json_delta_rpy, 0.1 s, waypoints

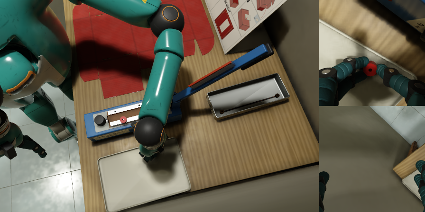R 391 -91 282, 20 -43 -88, -27 84 -48, 126, tips 0 -75 146, 12 74 147, -12 74 147. L 497 215 21, 0 0 -100, -14 99 0, 10, tips 0 14 145, 12 -13 146, -12 -14 146. Base. Camera 643 172 829, -30 17 -94, 58 81 -5

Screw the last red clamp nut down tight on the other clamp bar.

{"right": {"position": {"x": 0.4, "y": 0.3, "z": 1.0}}, "left": {"position": {"x": -0.7, "y": -0.2, "z": -0.4}, "rotation": {"roll": 0.0, "pitch": -0.1, "yaw": -0.2}, "grip": 0.00, "thumb": {"thumb_x": 0.0, "thumb_y": -13.9, "thumb_z": -6.0}, "index": {"index_x": 0.0, "index_y": 10.4, "index_z": -4.1}, "middle": {"middle_x": 0.0, "middle_y": 10.0, "middle_z": -4.2}}, "base": {"forward": -0.1, "left": -0.2, "turn_left": 0.0}}
